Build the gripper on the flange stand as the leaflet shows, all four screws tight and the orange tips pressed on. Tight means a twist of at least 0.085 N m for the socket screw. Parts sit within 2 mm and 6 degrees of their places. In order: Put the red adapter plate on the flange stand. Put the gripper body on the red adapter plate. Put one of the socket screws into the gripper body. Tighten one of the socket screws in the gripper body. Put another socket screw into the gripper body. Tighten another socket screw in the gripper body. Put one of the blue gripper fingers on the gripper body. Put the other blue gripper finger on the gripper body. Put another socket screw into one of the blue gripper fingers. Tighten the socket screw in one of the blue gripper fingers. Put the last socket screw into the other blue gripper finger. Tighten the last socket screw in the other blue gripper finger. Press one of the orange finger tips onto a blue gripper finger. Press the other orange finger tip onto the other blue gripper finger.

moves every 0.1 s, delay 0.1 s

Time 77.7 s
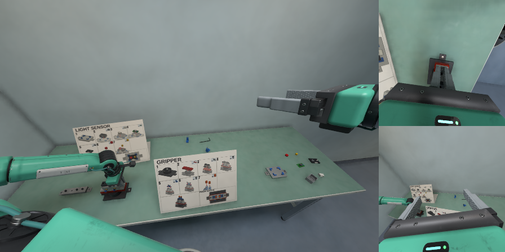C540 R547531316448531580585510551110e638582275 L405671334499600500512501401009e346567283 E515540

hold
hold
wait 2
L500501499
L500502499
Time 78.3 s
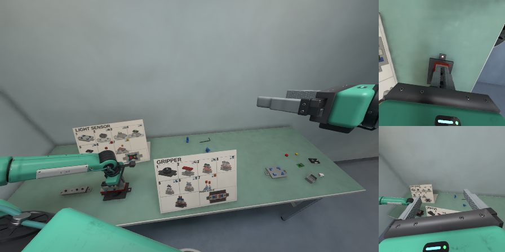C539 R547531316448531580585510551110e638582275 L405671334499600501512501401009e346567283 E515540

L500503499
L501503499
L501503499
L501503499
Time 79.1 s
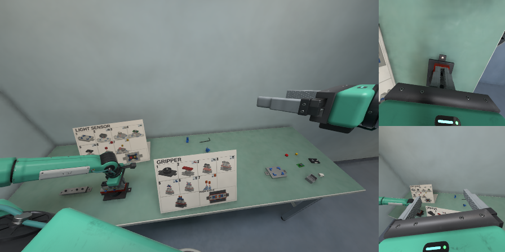C539 R547531316448531580585510551110e638582275 L405675334499600500512501401009e346569284 E515540

hold
hold
L500501498500524500500
L500501497500545500500
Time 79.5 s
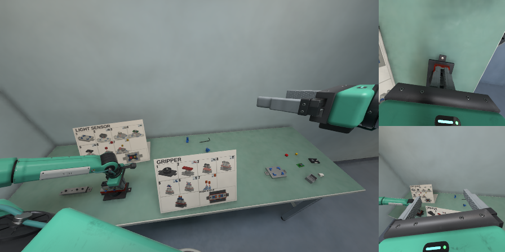C539 R547531316448531580585510551110e637582275 L405675334499600501509501400009e346569284 E515540

L500501497500536500500
hold
L500501499500503500500
hold
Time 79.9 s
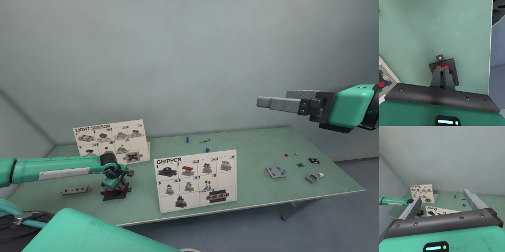C539 R547531316448531580585510551110e637582275 L405675333499600501469501405009e346569284 E515540

hold
L500501501500476500514
L500501502500451500505
L500500503501439500500
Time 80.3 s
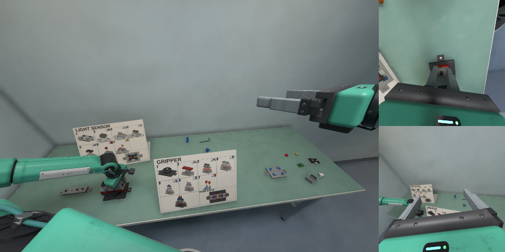C539 R547531316448531580585510551110e637582275 L405675334499600500491500400023e346569284 E515540

L500499502501443501500
L500499500501464500500
L500498499501486500500
L500498499
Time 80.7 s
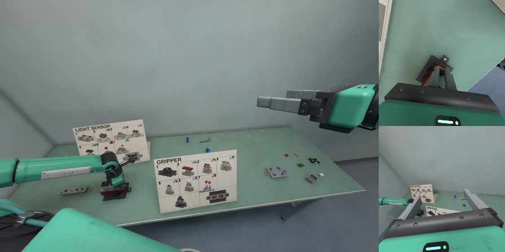C539 R547531316448531580585510551110e637582275 L405676335499600501553501415014e346570284 E515540

hold
L500499499500500500500
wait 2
L501499499
hold
L501499498500513500486
L501499497500537500500e501498503
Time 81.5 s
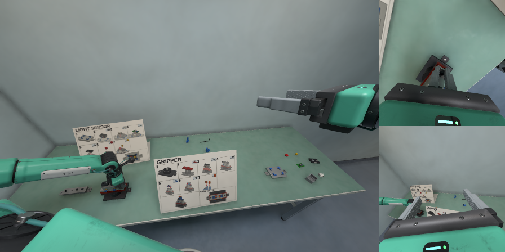C539 R547531316448531580585510551110e637582275 L405676335499600501554501416014e346570284 E515540

L501499496499555500500
L501499495499561500500
L500499496499548500500
L500499497500525500500
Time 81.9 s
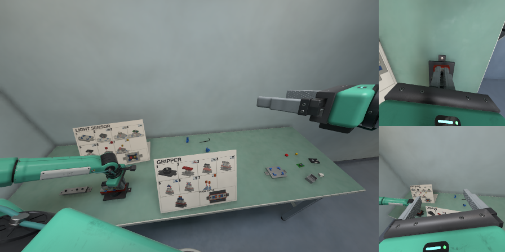C539 R547531316448531580585510551110e637582275 L405676334499600501490501401008e346569284 E515540

hold
hold
L501499500500475500514
L501499502500450500505
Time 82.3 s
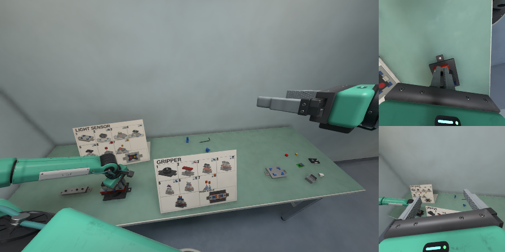C539 R547531316448531580585510551110e637582275 L405676333499600501468501405008e346568284 E515540

L501499502501439500500
L500499502501442500500
L500499501501463500500
L500499500500486500500
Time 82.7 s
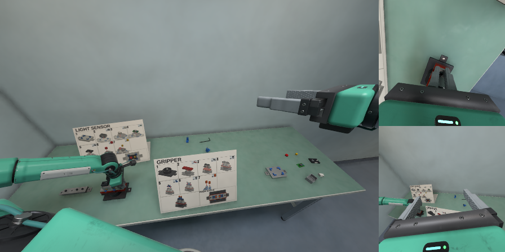C539 R547531316448531580585510551110e638582275 L405676334499600501543501410013e346569284 E515540

hold
hold
hold
hold
L501499497500525500486
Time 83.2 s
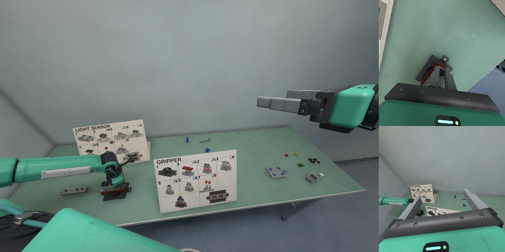C539 R547531316448531580585510551110e638582275 L405676335499600500554501416013e346569284 E515540

L501499496500549500500
L501499495500561500500
L500499495499558501500
L500499496499537501500
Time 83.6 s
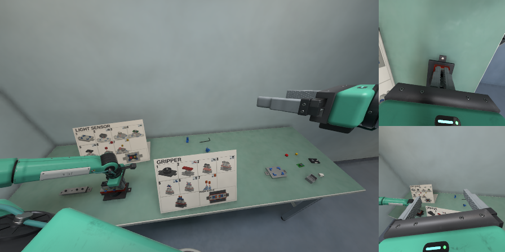C539 R547531316448531580585510551110e637582275 L405676334499600501501501400008e346569284 E515540

hold
L501499498500502500500
hold
L501499499500496500515
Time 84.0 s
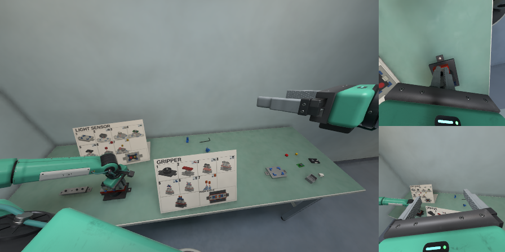C539 R547531316448531580585510551110e638582275 L405676333498600501469500405008e346569284 E515540

L501499500500475500505
L500499501500453500500
L500499502501441500500
L499498503501443500500e501499503
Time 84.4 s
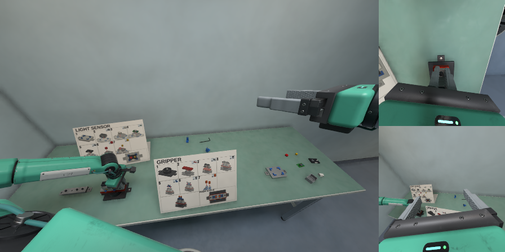C539 R547531316448531580585510551110e637582275 L405676333499600500502500400013e346569284 E515540

L500498502501463500500
hold
L501500498500498500500
hold
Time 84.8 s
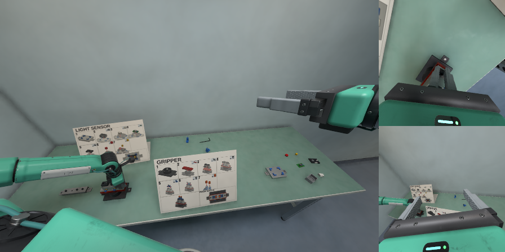C539 R547531316448531580585510551110e638582275 L405676335499600501554501416013e346569284 E515540

L500499498500504500487
L501499497500525500500
L501499496500547500500
L501499496499559500500
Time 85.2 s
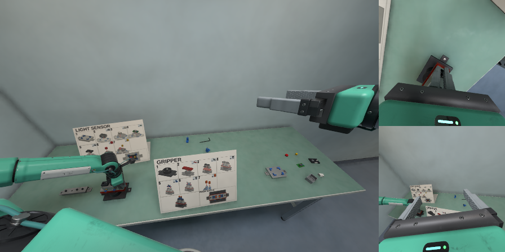C539 R547531316448531580585510551110e638582275 L405676334499600501542501409008e346569284 E515540

L500499496499557500500
L500499497500537500500
hold
hold
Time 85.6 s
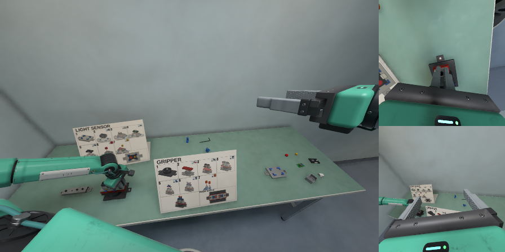C539 R547531316448531580585510551110e638582275 L405676333499600501470501405008e346569284 E515540

hold
L500498500500475500514
L500498501500451500505
L500499502501440500500
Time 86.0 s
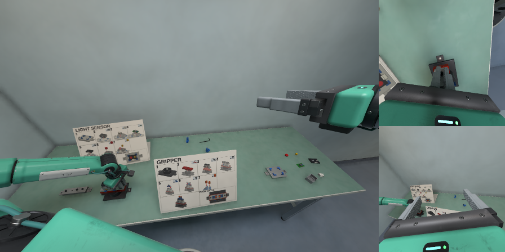C539 R547531316448531580585510551110e638582275 L405676333499600501481501402017e346569284 E515540

L500499502501443501500
L500499501501463501500
L501499500500486500500
L501499499
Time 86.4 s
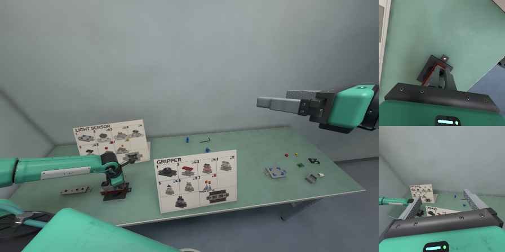C539 R547531316448531580585510551110e638582275 L405676334498600501552501415013e346569284 E515540

L501499499500500500500
hold
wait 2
L501499497500525500486
L501499496500550500500
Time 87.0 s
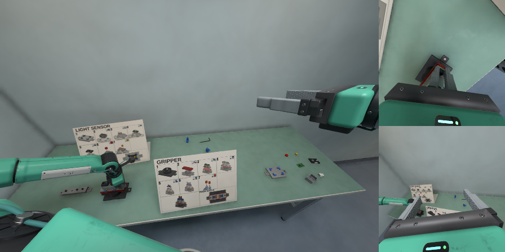C539 R547531316448531580585510551110e638582275 L405676334499600500554501416013e346570284 E515540

L501499495500561500500
L500499495499557500500
L500499497499537500500
hold
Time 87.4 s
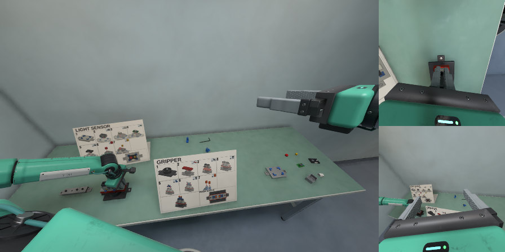C539 R547531316448531580585510551110e637582275 L405676333499600501480501402009e346569284 E515540

L500499499
L500499499500500500500
hold
L500499499500496500514
L500498500500475500505
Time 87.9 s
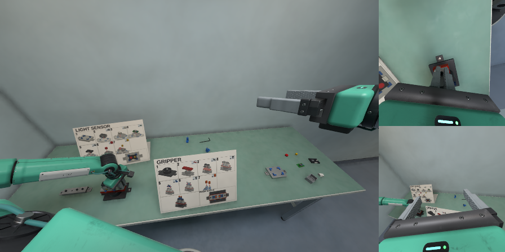C539 R547531316448531580585510551110e637582275 L405676333499600501468500405009e346569284 E515540

L500498502501452500500
L500499503501441500500
L500499502501443500500e502501504
L500499501500463500500
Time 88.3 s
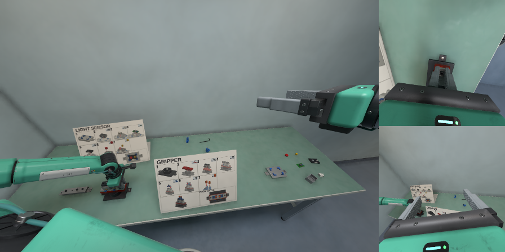C539 R547531316448531580585510551110e638582275 L405676334499600501524501403014e346569284 E515540

hold
L501499498500498500500
L501499498
hold
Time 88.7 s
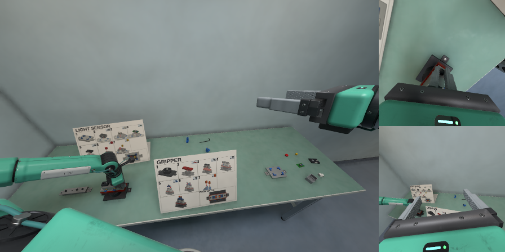C539 R547531316448531580585510551110e638582275 L405676334499600500554501416014e346569284 E515540

hold
hold
L501499497500525500486
L501499496500549500500
L501499495500560500500
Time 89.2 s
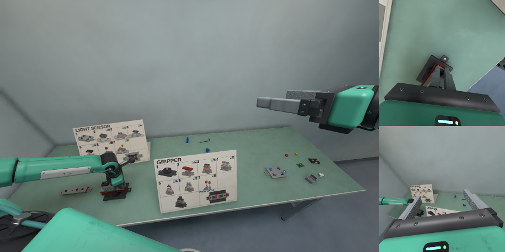C539 R547531316448531580585510551110e638582275 L405676334499600501543501410009e346569284 E515540

L500499496499557501500
L500499497499537501500
L500499498500514500500
hold
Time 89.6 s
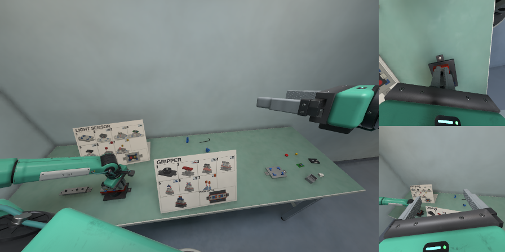C539 R547531316448531580585510551110e637582275 L405676333498600501471500404008e346569284 E515540

hold
L501499501500475500514
L501499502500451500505
L500499503501440500500
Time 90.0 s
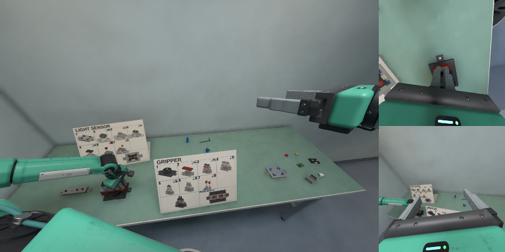C539 R547531316448531580585510551110e637582275 L405676333499600501481501402017e346569284 E515540

L499499502501443500500
L500499501501463500500
hold
L501498499500498500500
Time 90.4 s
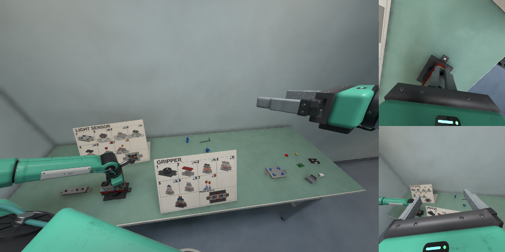C539 R547531316448531580585510551110e638582275 L405676334499600501552501415013e346570284 E515540

hold
hold
L501499497500524500486
L501499496500549500500
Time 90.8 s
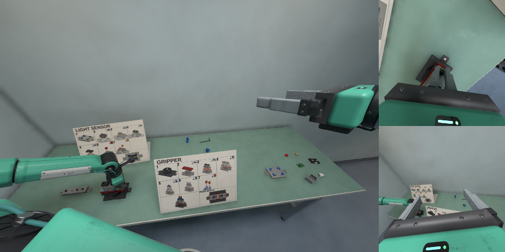C539 R547531316448531580585510551110e638582275 L405676335499600500554501416013e346570284 E515540

L501499495500561500500
L500499496499557500500
L500499497499537500500
L500499498
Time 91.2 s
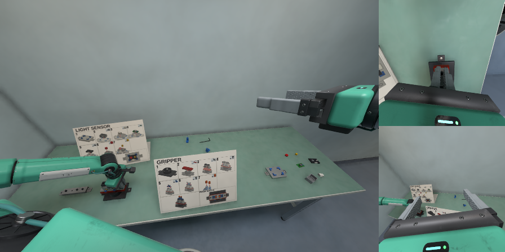C539 R547531316448531580585510551110e638582275 L405676333499600501481501402008e346569284 E515540

hold
L501499499500500501500
hold
L500499499500500500500
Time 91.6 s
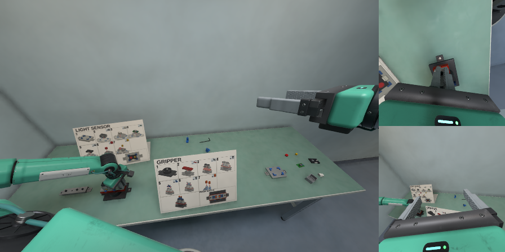C539 R547531316448531580585510551110e638582275 L405676333499600501469500405008e346569284 E515540

hold
hold
L501499500500475500515
L501499501501450500505e502500505
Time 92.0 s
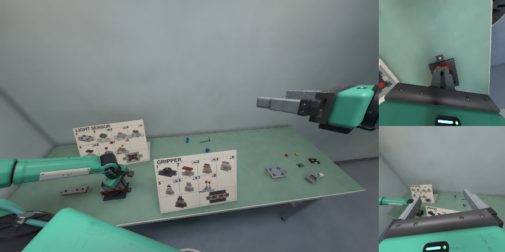C539 R547531316448531580585510551110e637582275 L405676333499600501469500405008e346569284 E515540

L500499502501439500500
L499498503501443500500
L499499501500463500500
hold
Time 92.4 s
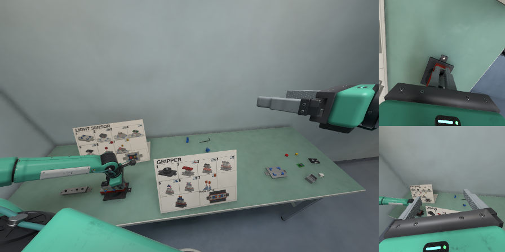C540 R547531316448531580585510551110e638582275 L405675334499600500543501410013e346569284 E515540

hold
L501499498
hold
hold
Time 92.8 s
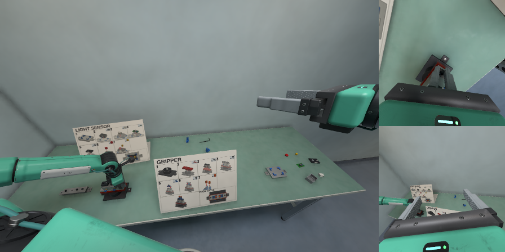C539 R547531316448531580585510551110e638582275 L405676334499600500554501416013e346569284 E515540

hold
L501499498500524500487
L502499496500549500500
L501499495500561500500
L501499495499557500500
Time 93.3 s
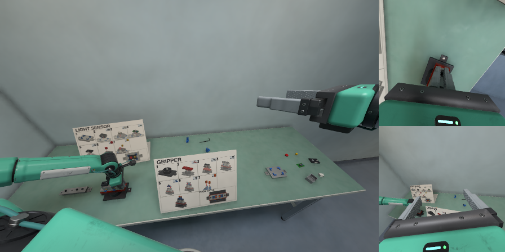C539 R547531316448531580585510551110e638582275 L405676334499600501523501403009e346569284 E515540

L500499497499537500500
hold
hold
hold
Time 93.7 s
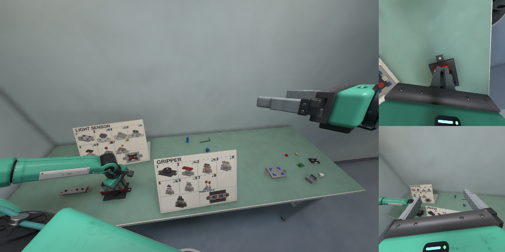C539 R547531316448531580585510551110e638582275 L405676333499600500469500405009e346568284 E515540

L501499500501475501515
L501499502501451501505
L501499502501440500500
L500499502501443500500
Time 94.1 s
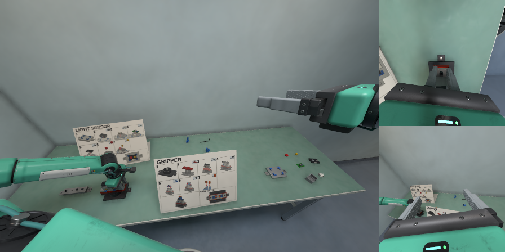C539 R547531316448531580585510551110e638582275 L405676334498600501503501400015e346569284 E515540

L499499501501463500500
hold
L500499499500498500500
L501499499500500500500
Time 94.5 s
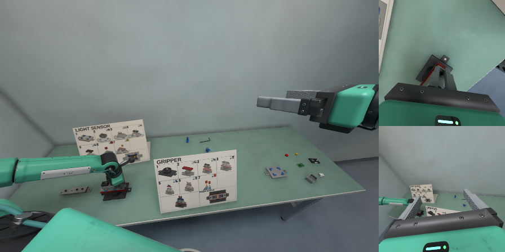C539 R547531316448531580585510551110e638582275 L405676335499600501554501416014e346569284 E515540

hold
hold
L501499497500525500486
L501499496499550500500
L501499495499561500500
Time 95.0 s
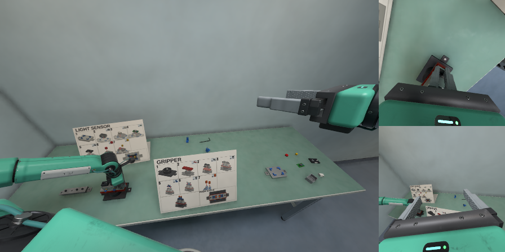C539 R547531316448531580585510551110e638582275 L405676334499600501543501410009e346569284 E515540

L500499495499557500500
L500499496500537500500
hold
hold
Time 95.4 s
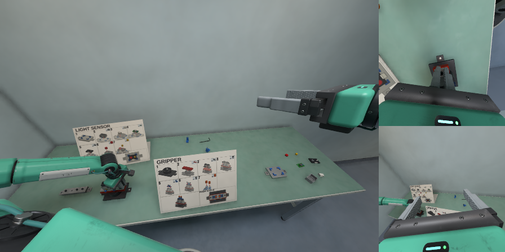C539 R547531316448531580585510551110e637582275 L405676333499600501471501404008e346569284 E515540

hold
L501498500500476500514
L500498502500451500505
L500499502501439500500
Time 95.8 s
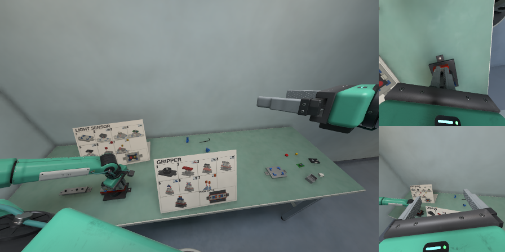C539 R547531316448531580585510551110e637582275 L405676333499600501481501402019e346569284 E515540

L500499502501442500500
L500499501501463500500
hold
L500499499500498500500
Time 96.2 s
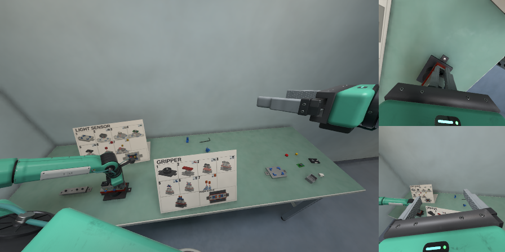C539 R547531316448531580585510551110e638582275 L405676334499600501553501415013e346569284 E515540

hold
hold
L501499498500525500486
L502499496500550500500e501498503
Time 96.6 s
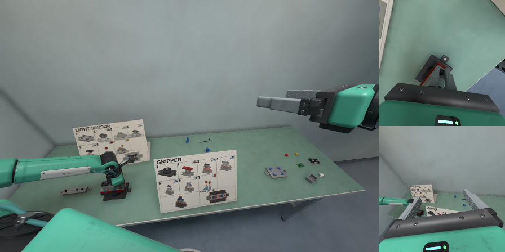C539 R547531316448531580585510551110e637582275 L405676334499600500554501416013e346569284 E515540

L502499495500561500500
L501499496499557500500
L500499497499537500500
L500499498500514500500
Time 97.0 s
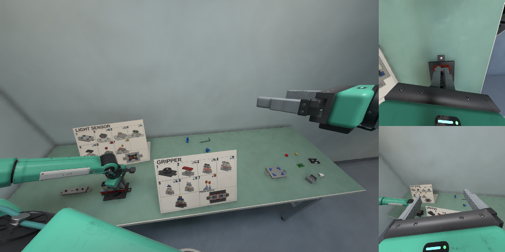C539 R547531316448531580585510551110e638582275 L405676333499600501481501402008e346569284 E515540

hold
hold
L501498500500475500515
L501499502500451500505
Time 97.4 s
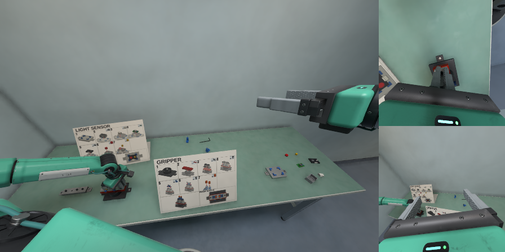C539 R547531316448531580585510551110e637582275 L405676333499600501469500405008e346568284 E515540

L501499502501439501500
L500499502501443501500
L500498501501463500500
hold
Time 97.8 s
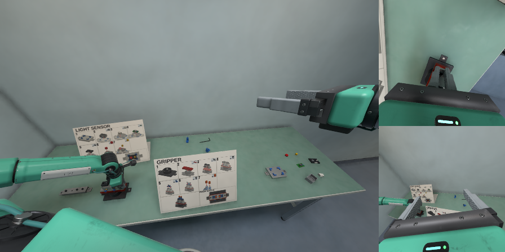C539 R547531316448531580585510551110e638582275 L405676334498600501543501410013e346569284 E515540

L500499499
L500499499500500500500
hold
L501499498500504500487
L501499497500525500500
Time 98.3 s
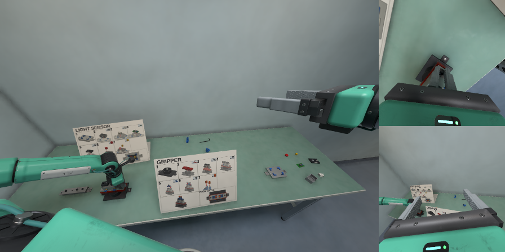C539 R547531316448531580585510551110e638582275 L405676335499600501554501416013e346569284 E515540

L501499496500547500500
L501499495499559500500
L500499495499557500500
L500499496499537500500
